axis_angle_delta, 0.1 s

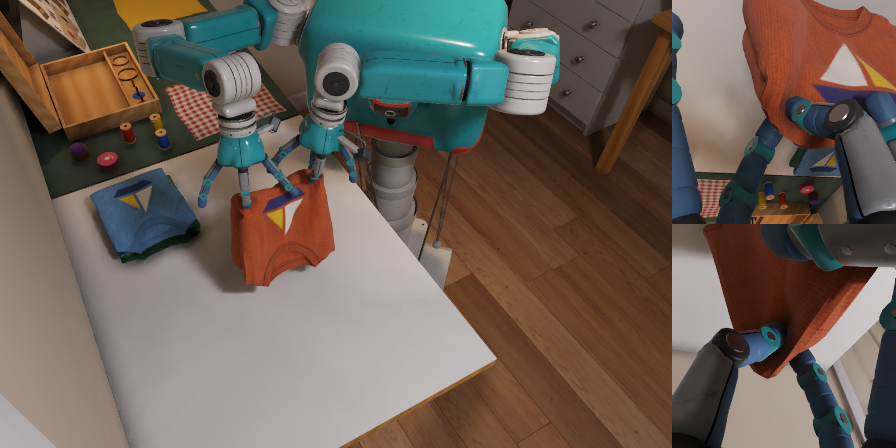R 543 -160 253, 26 10 -96, 85 44 28, 4, tips 0 -7 124, 84 0 118, 0 11 124, -75 0 122. L 449 -71 251, 11 -18 -98, 93 36 4, 3, tips 0 9 124, 76 0 122, 0 -7 124, -75 0 122. Base. Camera 1150 187 982, -62 -19 -76, -30 96 0

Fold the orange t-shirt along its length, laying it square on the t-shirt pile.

right position: -0.4 -0.8 0.0; rotation: 0.13 -0.38 -0.91 1.1; gripper: 0.0; thumb: 0.0 1.4 -0.8; index: 0.1 0.0 0.0; middle: 0.0 -2.0 -1.2; ring: 0.0 0.0 0.0
left position: -0.3 -0.8 0.1; rotation: -0.20 -0.34 -0.92 1.6; gripper: 0.0; thumb: 0.0 -1.3 -0.7; index: -0.1 0.0 0.0; middle: 0.0 1.9 -1.2; ring: 0.0 0.0 0.0
base: 0.0 0.0 0.0
